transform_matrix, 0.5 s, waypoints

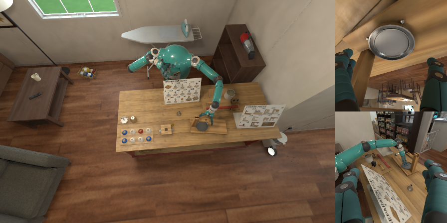R 358 25 1321, 20 93 -29, 98 -21 1, 126, tips 0 -75 146, 12 74 147, -12 74 147. L 618 472 968, 39 -14 -91, 32 95 -1, 126, tips 0 82 142, 12 -81 143, -12 -81 143. Base. Camera 1238 203 2351, -41 -9 -91, -24 97 1
right matrix: 0.050 0.978 0.205 0.358 0.290 -0.210 0.934 0.025 0.956 0.012 -0.294 1.321; gripper: 0.126; thumb: 0.000 -0.075 0.146; index: 0.012 0.074 0.147; middle: -0.012 0.074 0.147
left matrix: -0.865 0.317 0.388 0.618 0.284 0.948 -0.140 0.472 -0.412 -0.011 -0.911 0.968; gripper: 0.126; thumb: 0.000 0.082 0.142; index: 0.012 -0.081 0.143; middle: -0.012 -0.081 0.143
base: 0.000 0.000 0.000

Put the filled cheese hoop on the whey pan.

left matrix: -0.662 0.412 0.625 0.616 0.250 0.909 -0.334 0.480 -0.706 -0.065 -0.705 0.995; thumb: 0.000 0.073 0.146; index: 0.012 -0.073 0.146; middle: -0.012 -0.072 0.147
